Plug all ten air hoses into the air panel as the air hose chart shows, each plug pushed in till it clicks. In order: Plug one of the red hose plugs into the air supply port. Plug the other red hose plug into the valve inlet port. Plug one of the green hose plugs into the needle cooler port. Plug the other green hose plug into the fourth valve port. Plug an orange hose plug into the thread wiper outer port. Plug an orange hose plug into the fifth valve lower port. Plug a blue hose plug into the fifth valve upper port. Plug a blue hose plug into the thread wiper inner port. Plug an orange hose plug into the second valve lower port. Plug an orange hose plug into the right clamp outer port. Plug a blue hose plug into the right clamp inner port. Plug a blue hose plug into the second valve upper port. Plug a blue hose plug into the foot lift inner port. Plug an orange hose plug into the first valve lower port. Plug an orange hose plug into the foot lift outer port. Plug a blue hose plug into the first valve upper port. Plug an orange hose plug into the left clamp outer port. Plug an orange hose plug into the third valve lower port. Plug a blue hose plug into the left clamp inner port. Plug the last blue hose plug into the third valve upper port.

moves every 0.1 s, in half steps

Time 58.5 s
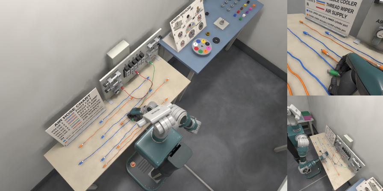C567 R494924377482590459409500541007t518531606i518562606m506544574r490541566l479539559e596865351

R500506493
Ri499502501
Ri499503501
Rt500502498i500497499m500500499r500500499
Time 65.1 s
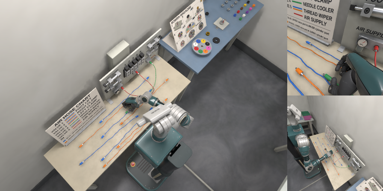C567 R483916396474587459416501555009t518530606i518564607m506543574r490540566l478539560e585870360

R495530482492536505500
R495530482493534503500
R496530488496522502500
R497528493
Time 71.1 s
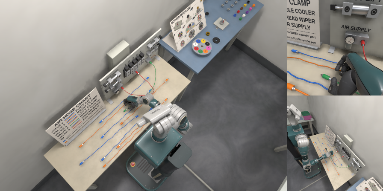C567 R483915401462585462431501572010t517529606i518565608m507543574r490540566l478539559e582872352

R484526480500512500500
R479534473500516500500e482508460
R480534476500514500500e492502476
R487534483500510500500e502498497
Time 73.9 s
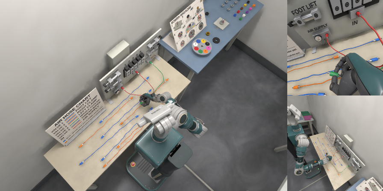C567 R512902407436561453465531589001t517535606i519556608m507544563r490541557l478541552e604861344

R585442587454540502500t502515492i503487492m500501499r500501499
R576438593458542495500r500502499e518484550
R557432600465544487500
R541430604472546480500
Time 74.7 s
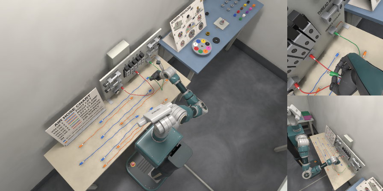C567 R525877449429568481534556576001t517535606i519556607m507545563r490543556l478542551e605852375

R454470584516546463500
R448482574519542467500
R448490559518534476500
R455496545512522484500
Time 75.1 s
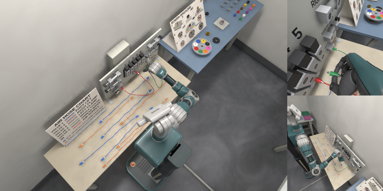C567 R515874465443582508563538568001t517535606i519556607m507545563r490543556l478542551e592850394

R468498527507510493500t501510494i502490494
R480498516504504498500t500506497i501494497l500500499
R491500504
hold
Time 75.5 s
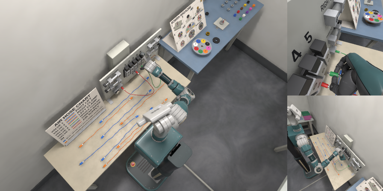C567 R512875469445583511566535567001t517534606i519556608m507545563r490543556l478542550e585851398

hold
R499498497
R498498499
R495498504498510496500
R490498508496518495500
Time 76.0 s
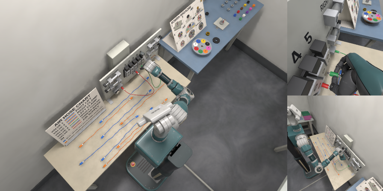C567 R511875469447584513569534564002t517534606i519556608m507545563r490543556l478542550e584851399

R487496509
R490498505498506499500
R492498505502504501500
R491498506503504502500
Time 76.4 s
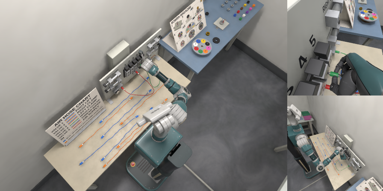C567 R509875471448584515572534560001t516534606i519556608m507545563r490543556l478542550e579851401

R491498504
Rt502508496i502492496l501500501
Rt502510495i502491495
Rt502511495i502489494
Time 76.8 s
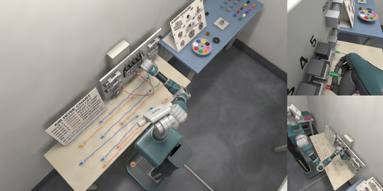C567 R509875472447584516573534559001t516535606i519557607m507545563r490543556l478542551e578852401

R497498501500500500500t502512493i501488493
Rt503516491i503485491
R494496501502504501500t503518490i502483489
R491494499503508502500t504519489
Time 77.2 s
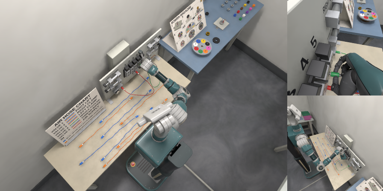C567 R508875472448583517574534558001t514535606i520556608m507545563r490543556l478542551e578852401

R490496501503510502500i502482488
R487498506503512502500t506519489
R486498510503510499500
R486498510501506498500
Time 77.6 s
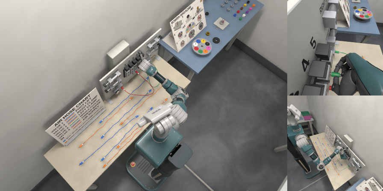C567 R508875473449583522578534553000t513536606i519556608m507545563r490543556l478542551e575853401

R487496509
hold
hold
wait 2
R493498503502498501500t507515492i503485491
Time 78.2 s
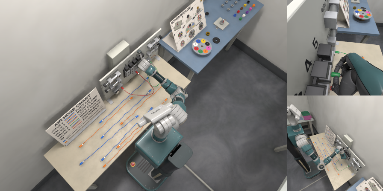C567 R507875473449583523578534552000t513536605i519556608m507545563r490543556l478542551e573853401

R496498502501496503500t503506498i501494497
R497498501502492504500t500499500i501500500
R498498499503488502500t500499500i500501500
R499498497503490502500t500498500i500502500
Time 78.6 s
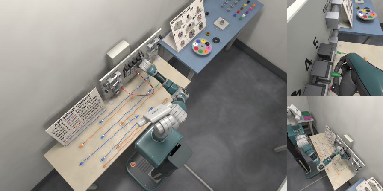C567 R507874473446582521574534558002t513534606i519558608m507545563r490543556l478542551e576853401

R502498497502492501500t500497501i499502500
R506494494t500495501i499506500m500500501r500499501l500500501
R510488492t503494501i499507500m500499505r500497503l500500503
R520478487t504497500i499505500m500499506r500497504l500499503
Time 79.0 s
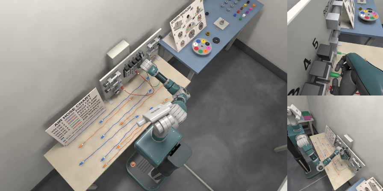C567 R508873473445581520573534559011t514529607i518564608m507544565r490541558l478541553e578852400

R529470480500498500500t504500500i500501500m500500506r500499506l501498506
R537464476498490496500m499500506r500500504l500499503
R536462473494478494500m499500505r500500503l500500503e549470505
R533464474490462489500m500499504r500500502l500500502
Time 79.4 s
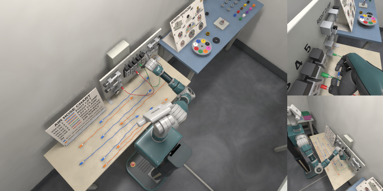C567 R515866468446583512567534566010t517529607i518565608m506544573r490540563l478540557e585849400

R530468474488450485500m500500502r500500502
R533470471487444483500m500500501r500500502
R538470467489442484500r500500502l500499501
R549474467491440485500
